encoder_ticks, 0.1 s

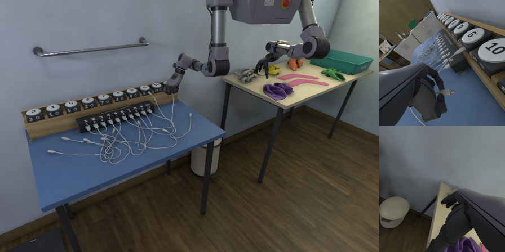R joints -52 -8 136 0 -47 -8, 190 -250 205, 0 0 -100, 100 0 0, 96, tips 15 -12 123, 26 105 124, 5 106 125, -16 106 122, -40 102 103. L joints -17 -1 97 -30 -95 114, 248 359 110, 1 -7 -100, 40 -91 7, 0, tips 14 -37 107, 22 -55 109, 5 -44 63, -12 -42 56, -28 -39 52. Torso joints 641. Base. Camera -964 769 695, 77 -34 -54, -38 -92 4
1456,1957,3594,2045,1516,1958,96,15,-12,123,26,105,124,5,106,125,-16,106,122,-40,102,103,1858,2038,3151,1702,968,3349,0,14,-37,107,22,-55,109,5,-44,63,-12,-42,56,-28,-39,52,641,0,0,2048

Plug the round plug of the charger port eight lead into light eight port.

1457,1958,3594,2046,1515,1958,96,15,-12,123,26,105,124,5,106,125,-16,106,122,-40,102,103,1943,1995,3087,1688,889,3435,0,19,-54,98,21,-38,97,5,-45,63,-12,-44,56,-27,-40,51,641,0,0,2048
